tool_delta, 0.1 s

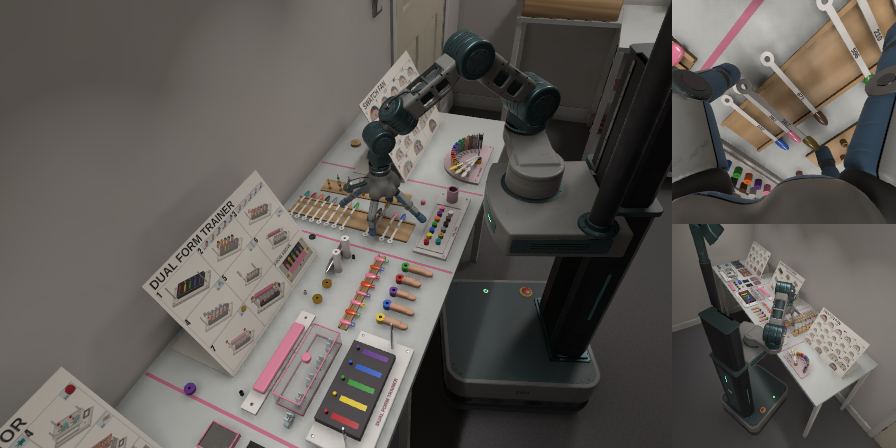R 45 894 990, 0 100 0, 40 0 92, 132, tips 0 -75 157, 122 0 140, 0 76 157, -123 0 139. Base. Camera 1721, -7 68 73, 99 10 0

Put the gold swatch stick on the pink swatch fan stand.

R486516461500500477496t500502500i499500501m500498500r500500500 B500500500
